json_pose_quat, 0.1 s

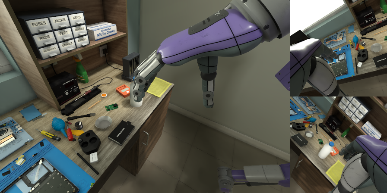R 374 -256 1225, 0 0 -100, 100 0 0, 96, tips 15 -12 123, 21 106 124, 4 106 125, -13 107 122. L 548 144 1185, 0 0 -100, -100 0 0, 96, tips 15 12 123, 21 -106 124, 4 -106 125, -13 -107 122. Camera 561 341 1337, 16 -75 -65, -97 -25 6
{"right": {"position": [0.374, -0.256, 1.225], "rotation": [0.000, 0.707, 0.707, 0.000], "gripper": 0.096, "thumb": [0.015, -0.012, 0.123], "index": [0.021, 0.106, 0.124], "middle": [0.004, 0.106, 0.125], "ring": [-0.013, 0.107, 0.122]}, "left": {"position": [0.548, 0.144, 1.185], "rotation": [0.000, 0.707, -0.707, 0.001], "gripper": 0.096, "thumb": [0.015, 0.012, 0.123], "index": [0.021, -0.106, 0.124], "middle": [0.004, -0.106, 0.125], "ring": [-0.013, -0.107, 0.122]}}

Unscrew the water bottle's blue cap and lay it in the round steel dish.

{"right": {"position": [0.374, -0.257, 1.201]}, "left": {"position": [0.549, 0.145, 1.160], "rotation": [0.000, 0.707, -0.707, 0.000]}}
